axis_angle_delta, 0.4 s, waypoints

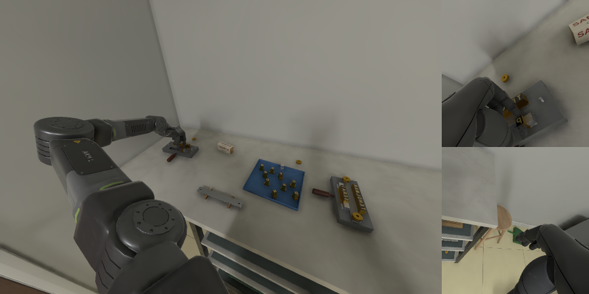R 319 -387 242, 0 0 -100, 100 0 0, 96, tips 15 -12 123, 21 106 124, 4 106 125, -13 107 122, -28 104 102. L 261 767 52, 2 3 -100, -82 -57 -3, 8, tips 15 -31 124, 15 -62 126, 6 -45 63, -10 -42 56, -22 -42 51. Base. Head 56 32. Camera 82 75 502, 43 70 -57, 82 -57 -7

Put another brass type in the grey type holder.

right position: 0.0 0.0 0.0; rotation: 0.85 0.52 0.03 0.1
left position: 1.8 -4.1 2.2; rotation: -0.05 0.03 -1.00 8.9; gripper: 0.8; thumb: 0.0 0.2 0.0; index: -0.1 -0.2 0.0; middle: 0.0 0.3 0.8; ring: 0.0 0.2 0.8; little: 0.1 0.3 0.8
base: 0.0 0.0 0.0
